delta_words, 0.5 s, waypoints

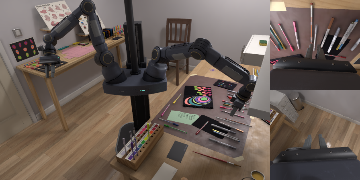R -565 473 1042, -3 80 -60, -100 0 5, 24. L 502 747 893, -20 97 16, -61 0 -79, 14. Base. Camera 820, -5 51 86, 100 10 0

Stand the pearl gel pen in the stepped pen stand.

R left 1 tipaway 0 L left 44 down 43 away 34 tipnear 5 ccw 1 tipright 7 B500500500
